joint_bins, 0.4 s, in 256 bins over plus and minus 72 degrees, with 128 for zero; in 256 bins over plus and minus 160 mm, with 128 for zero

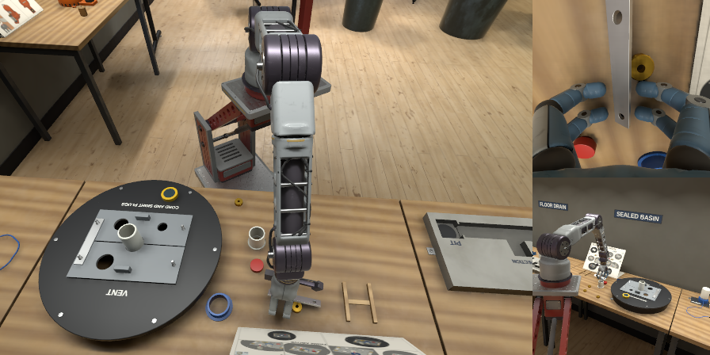R joints 27 70 79 0 31 17, 752 -294 0, 0 0 -100, 72 -69 0, 34, tips 18 -25 130, 18 25 130, -18 25 130, -18 -26 130. Torso joints 564. Base. Camera 968 -509 836, -55 36 -75, 52 85 3

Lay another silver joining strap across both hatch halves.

127 126 133 128 125 129 61 128 129 129 128 129 129 128 129 129 128 128 129 128 128 128 128
